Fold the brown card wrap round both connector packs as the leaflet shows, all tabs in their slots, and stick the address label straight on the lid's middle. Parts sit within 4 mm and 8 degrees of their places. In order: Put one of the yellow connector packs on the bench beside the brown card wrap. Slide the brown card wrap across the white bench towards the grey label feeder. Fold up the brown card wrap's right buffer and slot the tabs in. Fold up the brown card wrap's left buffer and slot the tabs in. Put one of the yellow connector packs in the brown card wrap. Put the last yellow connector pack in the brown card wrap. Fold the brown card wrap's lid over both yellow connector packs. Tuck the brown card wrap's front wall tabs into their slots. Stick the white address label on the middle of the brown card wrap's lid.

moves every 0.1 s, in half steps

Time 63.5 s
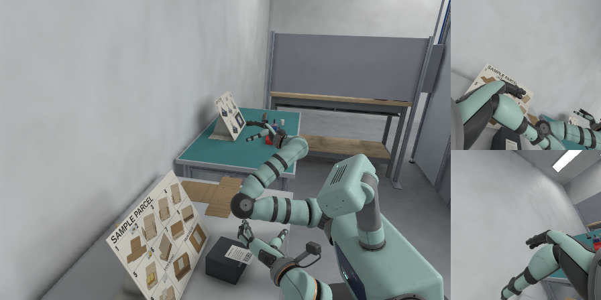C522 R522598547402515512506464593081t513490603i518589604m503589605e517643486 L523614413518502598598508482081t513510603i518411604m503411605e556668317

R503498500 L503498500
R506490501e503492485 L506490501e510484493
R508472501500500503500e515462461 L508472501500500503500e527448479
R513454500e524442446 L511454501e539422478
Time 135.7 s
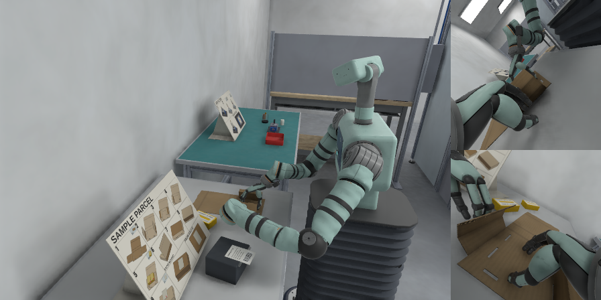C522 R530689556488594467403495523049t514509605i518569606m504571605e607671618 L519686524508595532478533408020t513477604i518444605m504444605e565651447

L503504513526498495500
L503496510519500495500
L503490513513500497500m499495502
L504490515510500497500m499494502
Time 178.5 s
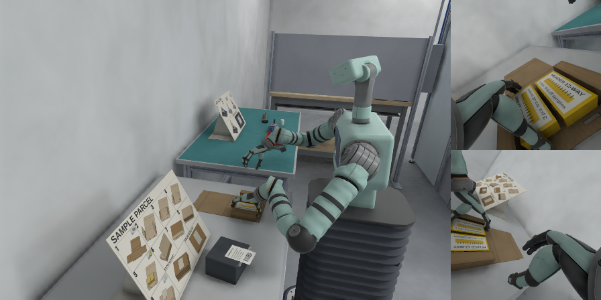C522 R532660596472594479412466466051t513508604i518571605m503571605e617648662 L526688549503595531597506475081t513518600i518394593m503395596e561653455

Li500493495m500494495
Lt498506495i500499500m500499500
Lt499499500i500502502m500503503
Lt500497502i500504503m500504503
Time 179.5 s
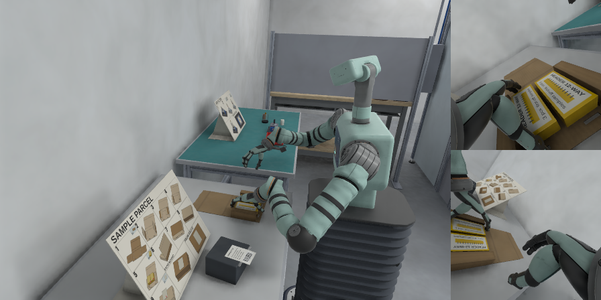C522 R532660597472594479412466466051t513508604i518571605m503571605e617648662 L526688549502595531597506475081t513526594i518396594m503395596e561653455

L504494505
L505492514
L512492529501502502500
L518496544
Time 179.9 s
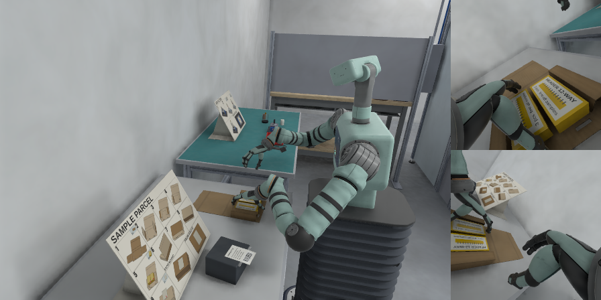C522 R532660596472594479412466466051t513508604i518571605m503571605e617648662 L527687554502595531596506474081t513526594i518396594m503395596e560654459

L520500550500502500500e494516548
L519502548500502500500e492512546
L516500538501502502500
L511500524
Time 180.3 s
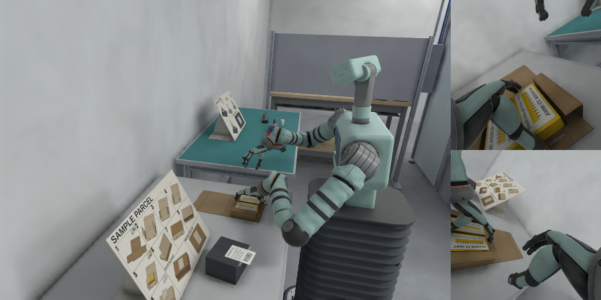C522 R532660597472594479412466466051t513508604i518571605m503571605e617648661 L531688563502595531596507473081t513526594i518396594m503395596e559658468

L507498512
hold
hold
hold
L502500499t500497502i500505504m500505504
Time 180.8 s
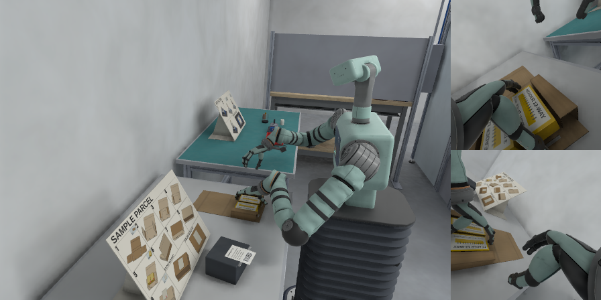C522 R532660597472594479412466466051t513508604i518571605m503571605e617648662 L531688564502595532596507473081t513526594i518396595m503395596e559658470

hold
Lt500497502i500505504m500505504
Lt500497502i500507504m500506504
Li500505503m500506503
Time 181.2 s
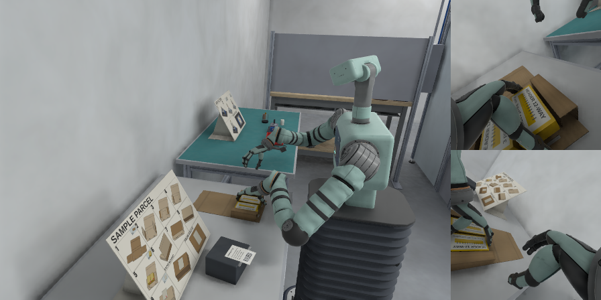C522 R532660597472594479412466466051t513508604i518571605m503571605e617648662 L531688564502595532596507473081t513522597i518402599m503402601e559658470

Lt500497501i500502500m500506503
Lt500497502i500499499m500506503
Lt500496502
Lt500497502m500499500
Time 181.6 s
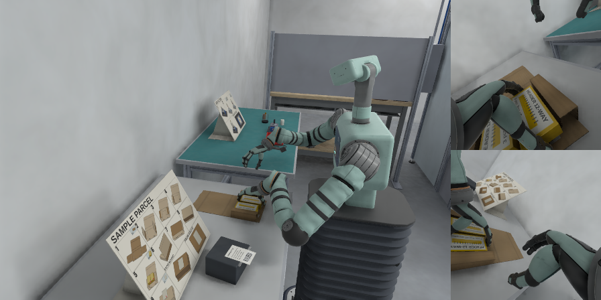C522 R532660597472594479412466466051t513508604i518571605m503571605e617648662 L531688564502595532596507473081t513518599i518403599m503408604e559658470

Lt500497502i500499500m500498499
Lt500497502
hold
Lt500495502i500505502m500504501
Lt500494501
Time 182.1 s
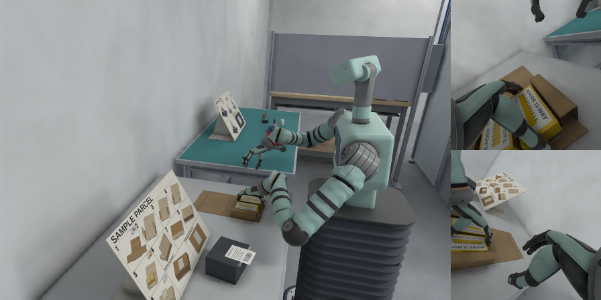C522 R532660597472594479412466466051t513508604i518571605m503571605e617648662 L531688564502595532596507473081t513516601i518402599m503405603e559658470

Lt500492502i500507503m500507502
Lt500492502
Lt499492502i499506502m500506502
L500494497t499491502m500506501
L499492498t499490502i500506502m500507501
L495490496t500490502i500507502
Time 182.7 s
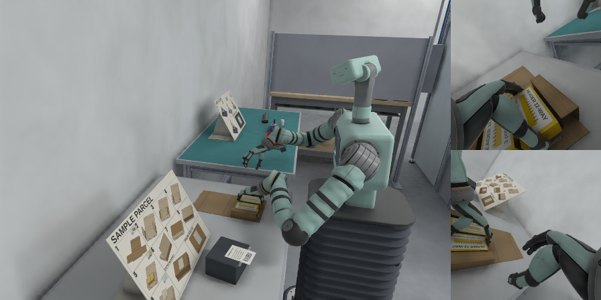C522 R532660597472594479412466466051t513508604i518571605m503571605e617648662 L531688564502595532596507473081t513511602i518406601m503408604e559658470

L492488496t500489503i500508503m500508502
hold
Lt500487503i500509503m500509502
Lt500484503
Lt500482503i500510503m500510501
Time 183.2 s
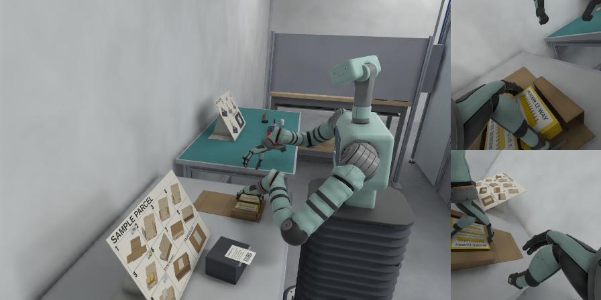C522 R532660597472594479412466466051t513508604i518571605m503571605e617648662 L530687564502595532596507473081t513511602i518406601m503408605e558657470

Lt500482503i499511503
L501500494503502500500t499481503i499513504m500511501
L500504490504504499500
L500506493t499479503i500514504m501512501
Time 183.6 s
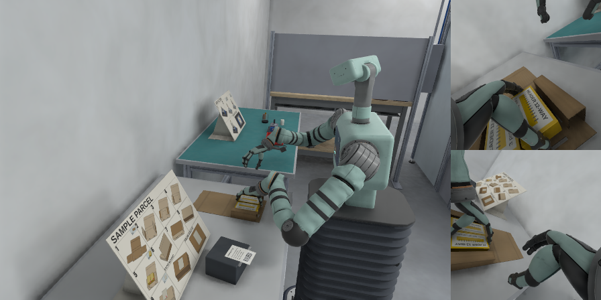C522 R532660597472594479412466466051t513508604i518571605m503571605e617648662 L529687563503594533596507471081t513510602i517406601m503408604e559657468

L500504497t500484503i500511504m501509502
Lt500495501i500504501m500503500
Lt500501500i499500500m499500500
Lt500502499i499499499m500499499
Lt500503498i500499499m500499499
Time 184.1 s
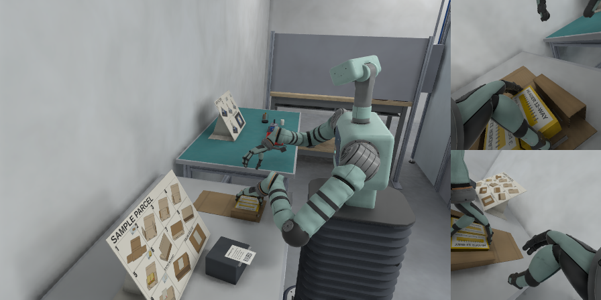C522 R532660597472594479412466466051t513508604i518571605m503571605e617648662 L529688563503594533596507471081t513512602i517404600m503406604e559657467

Lt500502499i500499499m500498499
Lt499505497i500495496m500493495
Lt499508496i500493495m500493495
Lt498507496i500494496
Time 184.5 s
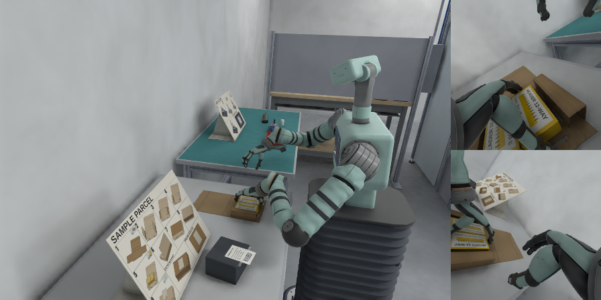C522 R532660597472594479412466466051t513508604i518571605m503571605e617648662 L529688563503594533596507471081t513517599i518400597m503400600e559657467

Lt497505497i500498499
L502494499t500503498i500501501
L502480499
L502462499
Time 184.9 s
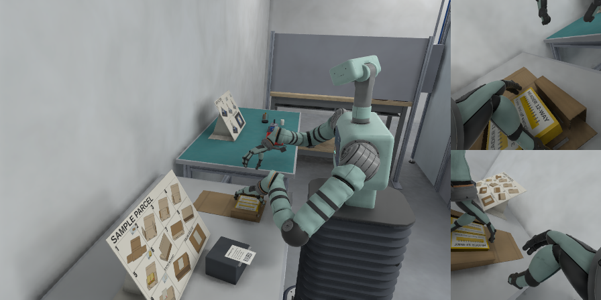C522 R532660597472594479412466466051t513508604i518571605m503571605e617648662 L529685563503594533596507471081t512523596i518398596m503398598e559657467

L502450499e481484502
L502450499
L502468499
L502486499
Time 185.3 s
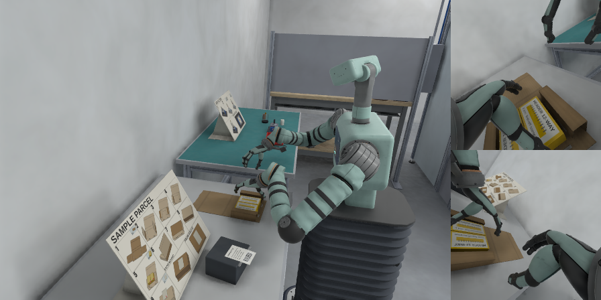C522 R532660597472594479412466466051t513508604i518571605m503571605e617648662 L529678563503594533596507471081t512523596i518399596m503398598e555654468

hold
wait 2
Lt500499501i500502502m500501500
Lt502496503i500506504m500504502
Lt501492506i500510507m500508505
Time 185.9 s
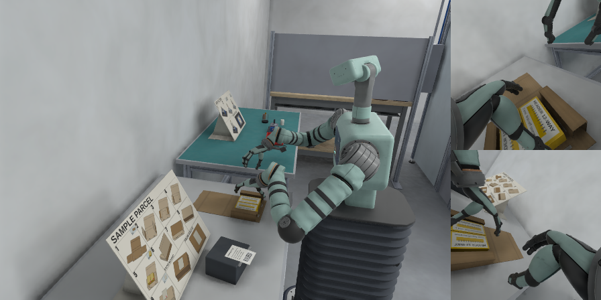C522 R532660597472594479412466466051t513508604i518571605m503571605e617648662 L529677563503594533596507471081t513522597i518400598m503399598e555654468

Lt502490506i500510506m500510506
Lt500491504i500508504m500509505
Lt499494502
Lt499497501
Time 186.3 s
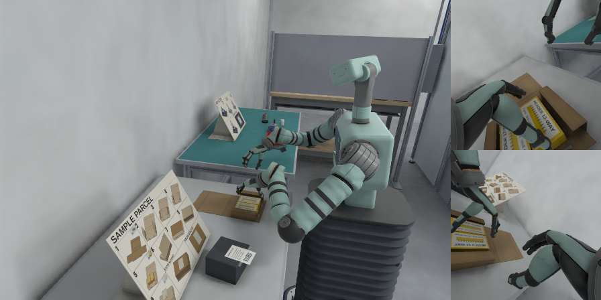C522 R532660597472594479412466466051t513508604i518571605m503571605e617648662 L529677563503594533596507471081t513511603i517413605m503410605e555654468

hold
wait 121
Lt500501499i500495498
Lt500507497i500489495m500496498
Lt499513493i500484492m500488494
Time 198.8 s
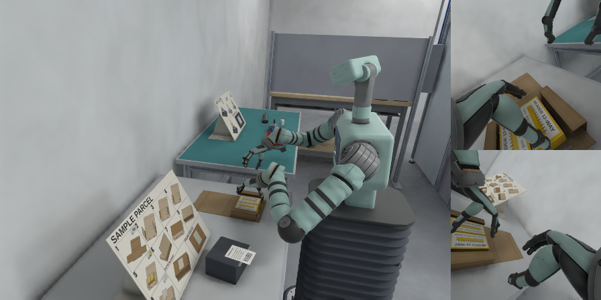C522 R532660597472594479412466466051t513508604i518571605m503571605e617648662 L529677563503594533596507471081t513512603i517412605m503410605e555654468

Lt498517489i500480488m500483489
Lt499514490i501483488m500483488
Lt501509492i501487490
Lt501505495i501491492
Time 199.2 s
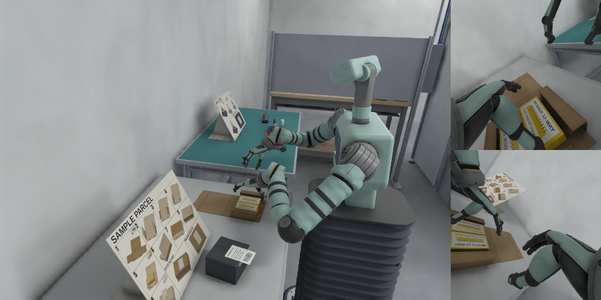C522 R532660597472594479412466466051t513508604i518571605m503571605e617648662 L529677563503594533596507471081t512529592i518393594m503391593e555654468

Li500497496
Lt500501499i500502500m501501501
L503504500497500502500t500496504i500507505m501506504
L503514500492498503500
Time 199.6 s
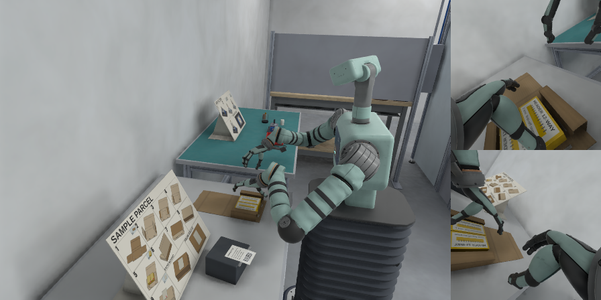C522 R532660597472594479412466466051t513508604i518571605m503571605e617648662 L529678563503595532595507471081t513531590i518392591m504391593e555654469

L503528500491498504500m500504503
L503542500492498503500t500497502
L503540500t500497501i500504502m500501501
L503526500t500500499i500501500
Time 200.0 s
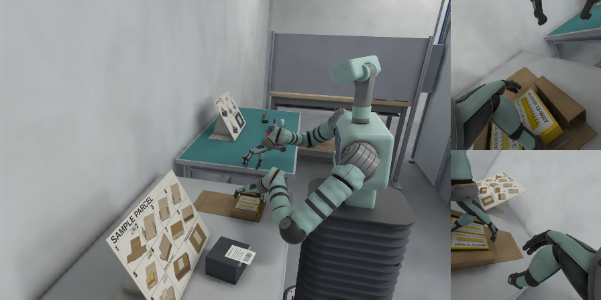C522 R532660597472594479412466466051t513508604i518571605m503571605e617648662 L529685563501596527596507472081t513527594i518396595m504395595e558657470

L502514499t500499500i500502501m500501501
Lt500495503i500504502m500503501
Lt500501500i500499500m500501500
Lt500497502i500503501m500502501
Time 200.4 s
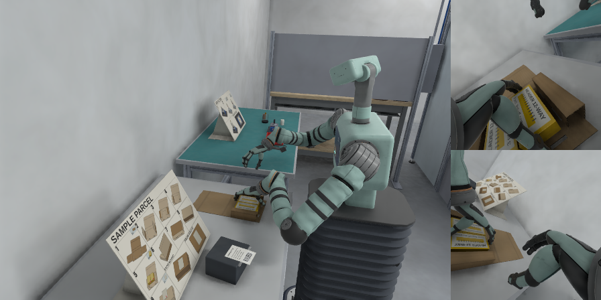C522 R532660597472594479412466466051t513508604i518571605m503571605e617648662 L529689563500596527596507472081t513524595i518399597m504397596e558658470

Lt500491505i500507503m500505502
Lt501479509i499515506m500509503
Lt500502499i500498500m500500501
Lt500508495i500493497m500501503
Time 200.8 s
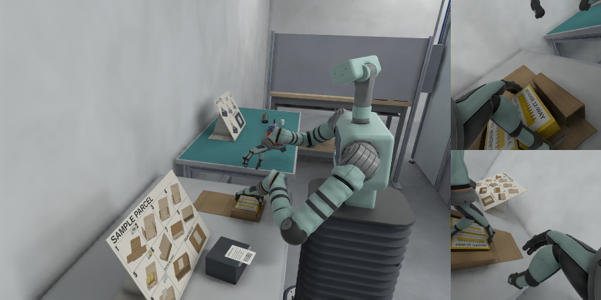C522 R532660597472594479412466466051t513508604i518571605m503571605e617648662 L529688563500596527596507472081t513518599i518402598m504402599e558658470

Lt500504498i500498499m500497499
L502496499t500488505i500509503m500504501
L502492499t501474509i499518506m500508501
L502488499t500501500i500501502m500503503
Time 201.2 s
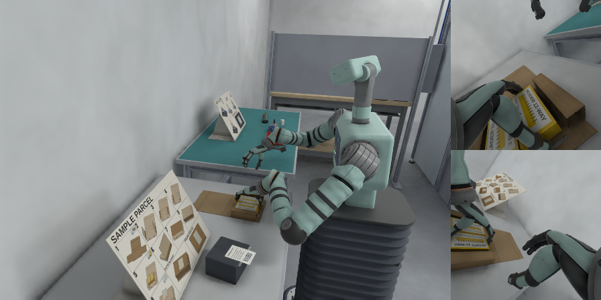C522 R532660597472594479412466466051t513508604i518571605m503571605e617648662 L529688563501596527596507472081t513512601i518406600m504405600e558658470

L503490500t500508496i500493497
L505494504t500500501i499500500m500498500
L505498504t500481505i500511504m500505501
L503502500t501467506i500521506m500510501e494496502
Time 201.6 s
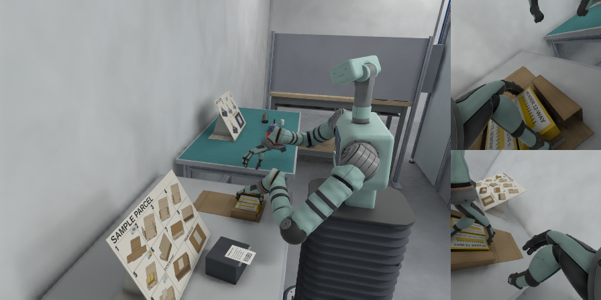C522 R532660597472594479412466466051t513508604i518571605m503571605e617648662 L530687564500596527596507472081t513511602i517406600m504405601e558658471

L502504499t501471504i500518505e494494499
L502506499i499518504m500510502e498498501
Lt500488502i500508502m500504501e501500502
Lt499501500i500499500m500499500
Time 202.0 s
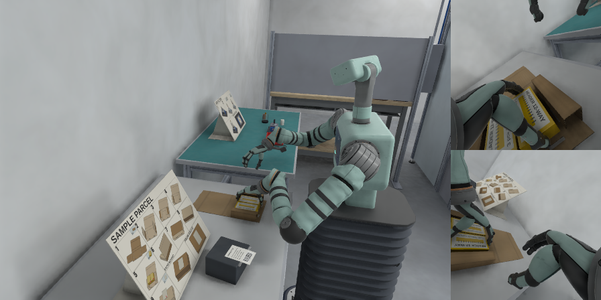C522 R532659596472594479412466466051t513508604i518571605m503571605e617648661 L530687564500596528596508472081t513510602i518406600m504406601e557657471

L500506500t500502499i500498499m500498499
Lt500502499i500498499m500498499
Lt501502498i500498498m500497498
Lt504503499i500497498m500496498
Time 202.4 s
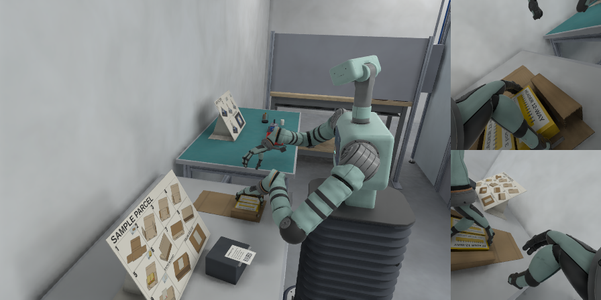C522 R532660597472594479412466466051t513508604i518571605m503571605e617648661 L530688564501596527596507472081t514513601i518403599m504403600e558657471

Lt499503498m500497498
Lt498503499m500497498
Lt499505498i500498499m500497499
Lt500506497i500498499
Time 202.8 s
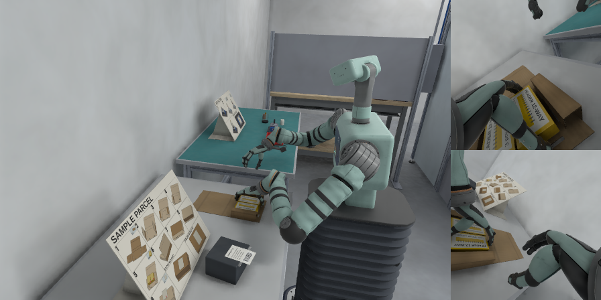C522 R532660597472594479412466466051t513508604i518571605m503571605e617648662 L530688564500596527596507472081t513518599i518400597m504399598e558657471

Lt499506497i500498499
Lt498504497i500498499m499499499
L502486499t499503498
L502468499
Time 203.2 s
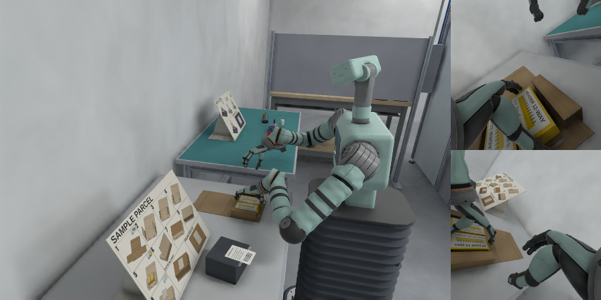C522 R532660597472594479412466466051t513508604i518571605m503571605e617648662 L530687564500596527596507472081t512523596i518399596m503398597e557657471

L502452499
L502444499
L502456499
L503480498
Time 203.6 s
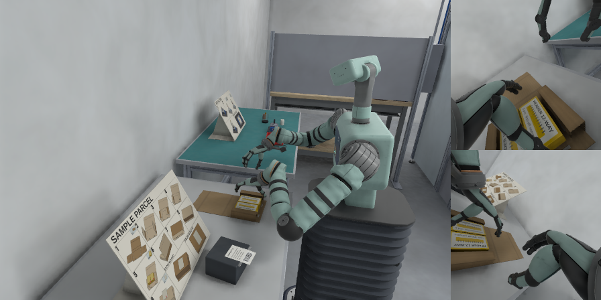C522 R532660597472594479412466466051t513508604i518571605m503571605e617648662 L530677564501596527596507472081t512524595i518398596m503398597e555655472

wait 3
Li500500501
Lt500497503i500504503m500502502
Lt501492505i500509506m500506505
Lt499488507i500511507m500510507
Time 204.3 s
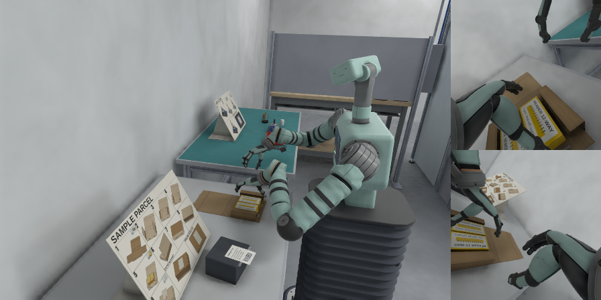C522 R532660597472594479412466466051t513508604i518571605m503571605e617648662 L530677564500596527596507472081t512521598i518401599m503399599e555655473

L502496499t502490505i500509505m500511506
Li500506503
Lt500497502
hold
